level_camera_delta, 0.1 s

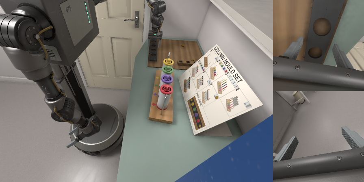R -434 900 361, -81 37 -45, -31 39 87, 110. L 164 581 1060, 0 100 0, -99 0 10, 74. Base. Camera 1487, 2 74 67, 100 -2 0

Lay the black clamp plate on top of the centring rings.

R500500500 L501514499501500500500
